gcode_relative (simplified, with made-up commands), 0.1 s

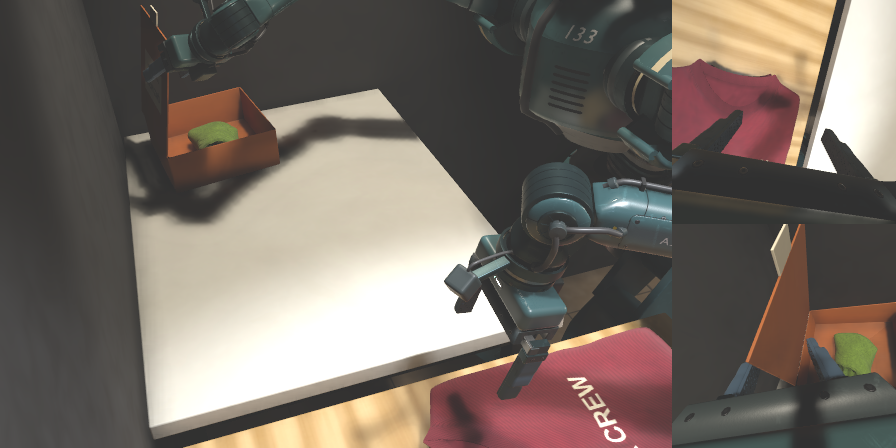R 685 -323 232, 56 -63 -54, -82 -51 -26, 62. L 408 378 140, 20 -15 -97, -2 -99 15, 110. Base. Camera 686 856 715, -19 -78 -59, -96 28 -6

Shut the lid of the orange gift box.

T1 G91 G1 X-8.5 Y-5.9 Z3.8 A2.5 B-2.2 C-2.5 S62.0
